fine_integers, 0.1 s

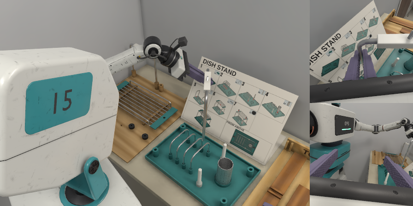R 340 -246 326, -34 94 -7, 94 34 -2, 128. L 659 248 287, 64 -44 -64, -57 -82 0, 9. Base. Camera 29 -368 990, 39 62 -68, 81 -58 -7
34034,-24573,32551,-10036,-13984,-9061,12800,65948,24781,28720,25128,-7842,11875,916,0,0,0

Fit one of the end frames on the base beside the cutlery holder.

34037,-24588,32593,-10037,-13986,-9067,12800,65449,19365,28558,24090,-9344,11387,6,-3,0,0
